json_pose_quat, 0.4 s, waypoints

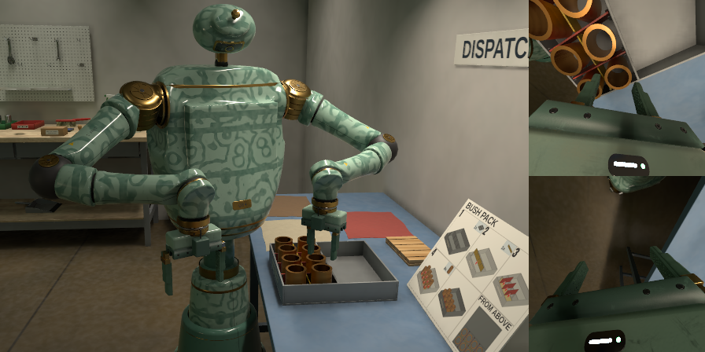R 352 -239 156, 0 0 -100, 0 100 0, 110. L 319 149 128, -1 0 -100, 91 41 -1, 57. Base. Camera 1225 -625 634, -82 53 -24, 54 84 1
{"right": {"position": [0.352, -0.239, 0.156], "rotation": [0.001, 0.000, 1.000, 0.000], "gripper": 0.110}, "left": {"position": [0.319, 0.149, 0.128], "rotation": [0.003, -0.545, -0.838, 0.002], "gripper": 0.057}, "base": [0.000, 0.000, 0.000]}

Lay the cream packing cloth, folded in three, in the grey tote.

{"left": {"position": [0.307, 0.155, 0.160], "rotation": [0.005, -0.439, -0.898, 0.004], "gripper": 0.052}}
